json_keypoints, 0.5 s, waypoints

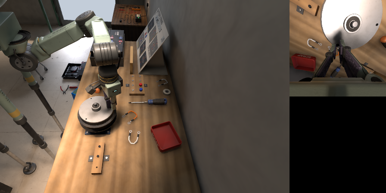R 629 -328 119, 0 0 -100, -39 92 0, 8. Camera 649 -766 636, 18 66 -73, 98 -19 7
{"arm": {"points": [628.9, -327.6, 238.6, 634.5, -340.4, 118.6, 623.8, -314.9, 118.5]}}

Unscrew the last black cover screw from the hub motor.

{"arm": {"points": [623.8, -323.3, 238.6, 636.6, -322.9, 118.7, 611.4, -323.9, 118.6]}}
